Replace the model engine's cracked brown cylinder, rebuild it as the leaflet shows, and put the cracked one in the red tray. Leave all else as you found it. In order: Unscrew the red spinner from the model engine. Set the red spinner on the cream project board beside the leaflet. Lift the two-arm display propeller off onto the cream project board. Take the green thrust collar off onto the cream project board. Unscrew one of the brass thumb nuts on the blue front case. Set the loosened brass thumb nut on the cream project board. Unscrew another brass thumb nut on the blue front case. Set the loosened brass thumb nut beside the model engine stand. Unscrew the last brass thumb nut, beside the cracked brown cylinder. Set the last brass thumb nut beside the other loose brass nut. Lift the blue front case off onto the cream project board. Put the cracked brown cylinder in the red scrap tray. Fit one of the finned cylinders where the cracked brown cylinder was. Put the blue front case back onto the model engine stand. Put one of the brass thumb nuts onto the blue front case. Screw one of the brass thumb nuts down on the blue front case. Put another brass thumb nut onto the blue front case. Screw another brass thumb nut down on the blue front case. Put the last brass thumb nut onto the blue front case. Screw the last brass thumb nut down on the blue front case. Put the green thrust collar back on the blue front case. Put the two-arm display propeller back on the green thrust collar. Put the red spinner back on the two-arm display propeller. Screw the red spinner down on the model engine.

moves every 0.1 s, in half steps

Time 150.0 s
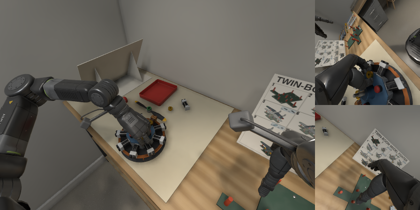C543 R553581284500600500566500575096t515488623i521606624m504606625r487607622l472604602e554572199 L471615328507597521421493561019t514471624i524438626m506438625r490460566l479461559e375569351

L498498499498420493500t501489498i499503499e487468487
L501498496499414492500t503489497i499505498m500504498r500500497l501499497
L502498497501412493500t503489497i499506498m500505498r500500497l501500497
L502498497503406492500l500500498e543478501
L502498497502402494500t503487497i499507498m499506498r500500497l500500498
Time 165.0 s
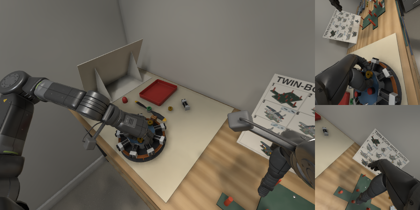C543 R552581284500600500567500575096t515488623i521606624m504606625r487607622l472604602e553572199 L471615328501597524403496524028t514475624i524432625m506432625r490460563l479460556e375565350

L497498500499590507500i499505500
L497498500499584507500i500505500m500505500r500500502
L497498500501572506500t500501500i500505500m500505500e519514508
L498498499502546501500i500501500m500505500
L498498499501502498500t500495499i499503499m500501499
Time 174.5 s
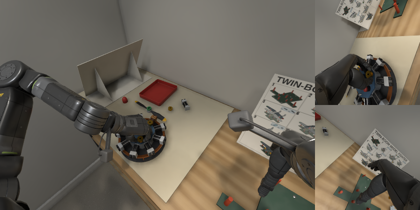C543 R553581284500600500567500575096t515488623i521606624m504606625r487607622l472604602e553572199 L471615328492597522404499471017t515469624i524438625m506437625r490460560l479460554e382555347

L504494501501404498500
L503494502500424500500
L502496501500450500500r500499498l500499498
L499496502500476500500
hold
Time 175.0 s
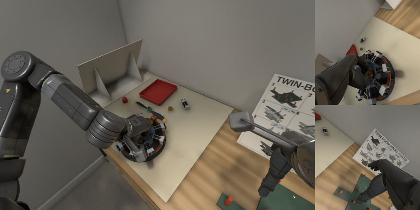C543 R553581284500600500566500575096t515488623i521606624m504606625r487607622l472604602e554572199 L472614328482597516435500424017t515470624i524438625m506438625r490458556l478459551e399547343

Lr499498499
L498498499
L498496499
L498488499e501490493
L498478499
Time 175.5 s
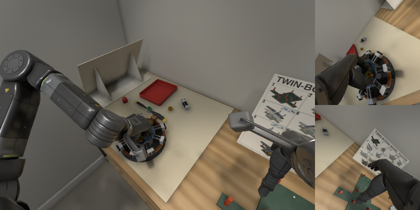C543 R553581284500600500567500575096t515488623i521606624m504606625r487607622l472604602e553572199 L472613328482597516435500424017t515470624i524438625m506437625r490457556l478458551e399546343

L505470491500504500500
L510474480500510500500
L525484461500520500500
L536500444500528500500
L545524431500534500500
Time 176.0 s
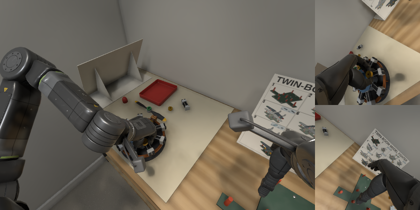C543 R553581284500600500567500575096t515488623i521606624m504606625r487607622l472604602e553572199 L477609321484597518426500432017t515470624i524438625m506437625r490457556l478459551e403543340

L547542428500538500500e564510490
L545558431500536500500e569518490
L540566440498532499500e566530494
L528568455498522499500e557532496
L515560474498514499500
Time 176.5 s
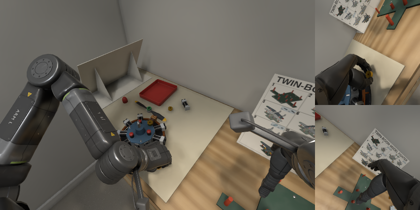C543 R553582284500600500567500575096t515488623i521606624m504606625r487607622l472604602e553572199 L489626305489597522410500456017t515470624i524438625m506437625r490457556l478459551e419549338

L506548487
L499536494
L497522500
L497512500t501490497i499504499m499505498
Lt500496499i500501499m500502499
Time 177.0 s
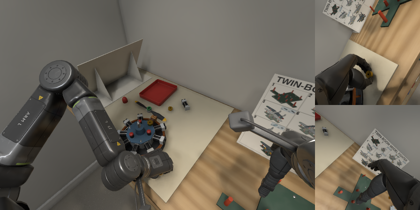C543 R553581284500600500566500575096t515488623i521606624m504606625r487607622l472604602e553572199 L489633304490597522409500458017t515470624i524438625m506437625r490457556l478459551e424554339

Lt500501500i500499500m500499500
L497498500t500501500i500499500
Lt500502500i500498500m500498500
Lt500502500i500498500m500498500
Lt500505500i500494500m500494500r500501501l500501501
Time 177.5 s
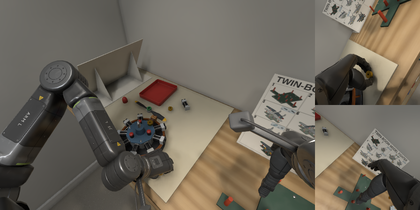C543 R553581284500600500567500575096t515488623i521606624m504606625r487607622l472604602e553572199 L489633304490597522409500458022t515472624i524435625m506435625r490457556l478459551e424554339

Lt500508500i500491500m500491500r500501502l501502503
Li500492500r500502506l501502505
Lr500501504
Lr500501507
Ll500500502
